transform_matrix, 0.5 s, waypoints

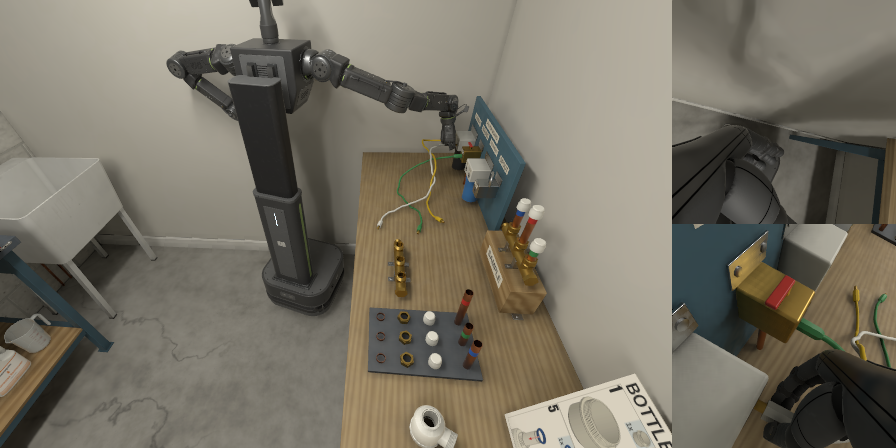R 331 -719 1002, 51 -12 -85, -86 -20 -48, 14, tips 12 25 104, 19 51 105, 7 52 104, -8 36 47, -18 35 43. L 163 167 1020, -7 -96 -28, -46 -22 86, 81, tips 13 10 103, 18 -89 104, 3 -90 105, -11 -90 102, -24 -88 86. Base. Camera -1110 -741 1723, 68 31 -66, 37 -93 -5
right matrix: 0.113 -0.856 0.505 0.331 -0.972 -0.201 -0.124 -0.719 0.207 -0.477 -0.854 1.002; gripper: 0.014; thumb: 0.012 0.025 0.104; index: 0.019 0.051 0.105; middle: 0.007 0.052 0.104; ring: -0.008 0.036 0.047; little: -0.018 0.035 0.043
left matrix: 0.883 -0.464 -0.071 0.163 -0.191 -0.219 -0.957 0.167 0.429 0.858 -0.282 1.020; gripper: 0.081; thumb: 0.013 0.010 0.103; index: 0.018 -0.089 0.104; middle: 0.003 -0.090 0.105; ring: -0.011 -0.090 0.102; little: -0.024 -0.088 0.086
base: 0.000 0.000 0.000

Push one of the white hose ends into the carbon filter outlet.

right matrix: 0.093 -0.863 0.496 0.342 -0.983 -0.160 -0.095 -0.710 0.161 -0.479 -0.863 0.990; gripper: 0.018; thumb: 0.012 0.023 0.104; index: 0.019 0.053 0.105; middle: 0.008 0.053 0.104; ring: -0.008 0.035 0.048
left matrix: 0.883 -0.464 -0.071 0.164 -0.192 -0.220 -0.956 0.166 0.429 0.858 -0.283 1.020
